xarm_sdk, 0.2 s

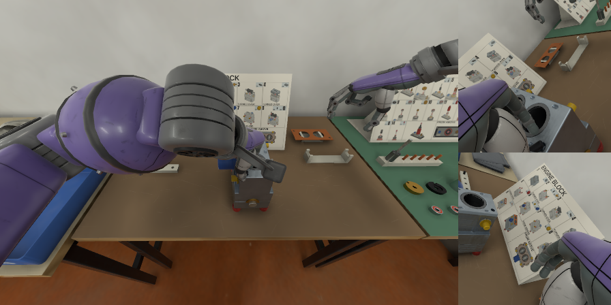R 529 -317 1043, 0 0 -100, 71 71 0, 71, tips 15 4 124, 24 89 125, 6 89 125, -10 40 66. L 399 -40 994, 3 -2 -100, -86 50 -3, 14, tips 15 -27 124, 15 -68 126, 7 -43 74, -10 -40 66. Base. Head 0 45. Camera 182 0 1266, 71 0 -71, 0 -100 0
right.set_servo_cartesian([528.6, -317.0, 1042.9, 179.8, -0.1, 135.1])
right.set_gripper_position(625)
right.move_thumb(15.3, 3.9, 124.2)
right.move_index(23.6, 89.5, 125.2)
right.move_middle(6.2, 89.4, 125.3)
right.move_ring(-9.7, 40.3, 66.2)
left.set_servo_cartesian([399.3, -40.2, 993.9, -178.1, -0.2, -120.1])
left.set_gripper_position(122)
left.move_thumb(15.1, -26.7, 124.0)
left.move_index(15.2, -67.7, 125.8)
left.move_middle(6.5, -43.2, 73.7)
left.move_ring(-9.9, -40.3, 65.9)
base.move(0.0, 0.0, 0.0)
head.move(0.0, 45.0)

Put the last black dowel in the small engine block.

right.set_gripper_position(626)
right.move_thumb(15.3, 3.5, 124.4)
right.move_index(23.6, 89.9, 125.4)
right.move_ring(-9.8, 40.3, 66.3)
left.set_servo_cartesian([399.3, -40.2, 1014.9, -178.1, -0.3, -120.2])
left.set_gripper_position(114)
left.move_thumb(15.1, -26.4, 124.0)
left.move_index(14.8, -65.9, 125.7)
left.move_middle(6.6, -43.3, 74.2)
left.move_ring(-9.9, -40.3, 66.1)
base.move(0.0, -0.1, 0.0)
head.move(0.0, 44.9)
